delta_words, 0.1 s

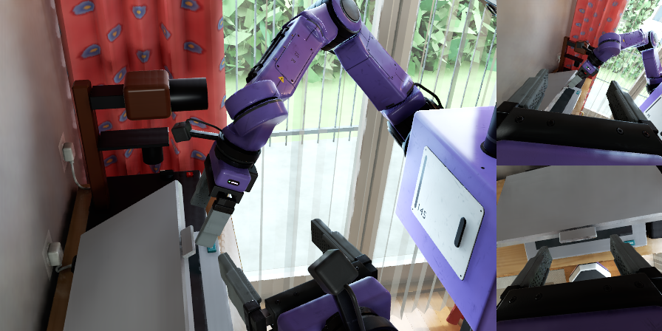R -70 513 660, -41 91 -6, -16 0 99, 94. L 30 345 388, -42 7 91, 90 -9 42, 94. Camera 770, 0 53 85, 100 -1 0

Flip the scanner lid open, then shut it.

R left 2 down 5 near 1 tipaway 0 L right 0
